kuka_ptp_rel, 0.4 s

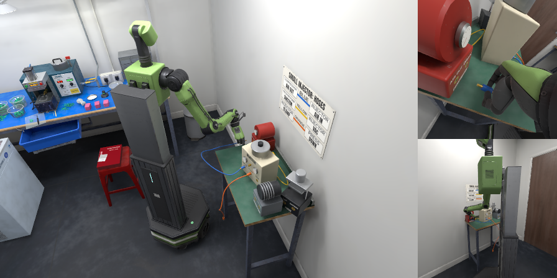R joints -1 28 79 -100 144, 316 -461 855, 15 -11 -98, -82 -57 -6, 1, tips 17 35 106, 18 57 109, 6 45 63, -10 43 56. Torso joints 888. Base. Camera -1040 -930 2131, 67 36 -65, 42 -91 -7

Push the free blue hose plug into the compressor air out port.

PTP_REL {A1 9.92, A2 0.13, A3 -16.57, A4 3.27, A5 -5.73}
GRIP(0.4)
